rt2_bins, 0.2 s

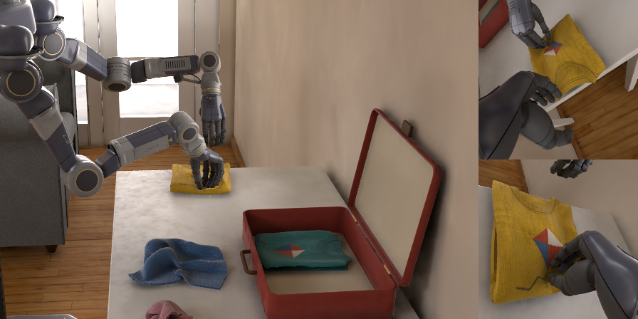R 533 52 23, 0 0 -100, 62 78 0, 7, tips 15 37 124, 21 60 126, 4 58 125, -13 54 122, -28 56 109. L 558 282 85, -1 20 -98, -2 98 20, 55, tips 15 -12 124, 21 -82 125, 4 -82 125, -13 -83 121, -28 -85 109. Base. Camera 420 -1970 858, 10 93 -35, 99 -10 2

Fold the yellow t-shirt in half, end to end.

0 128 128 128 128 128 128 247 128 129 128 128 127 128 128 127 128 128 126 128 128 126 128 128 128 128 128 128 128 108 128 128 128 128 128 128 128 128 128 128 128 128 128 128 128 128 128 128
